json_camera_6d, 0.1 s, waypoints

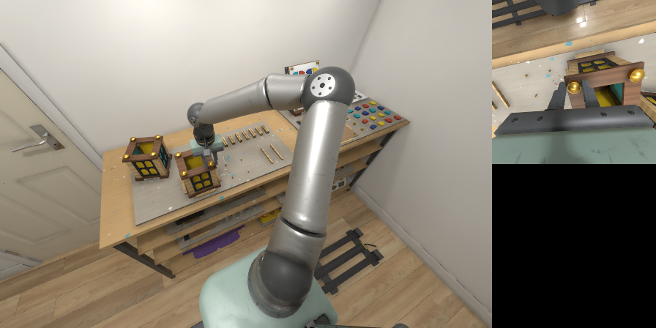R -141 -5 735, 0 65 76, -95 24 -21, 30. Base. Camera 727, 0 -65 -76
{"arm": {"position": [-0.141, -0.005, 0.735], "rotation": [0.320, 0.721, -0.615, -0.947, 0.244, -0.206], "gripper": 0.030}, "base": [0.000, 0.000, 0.000]}

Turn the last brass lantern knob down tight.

{"arm": {"position": [-0.142, -0.005, 0.735], "rotation": [0.561, 0.629, -0.537, -0.828, 0.428, -0.363], "gripper": 0.030}, "base": [0.000, 0.000, 0.000]}
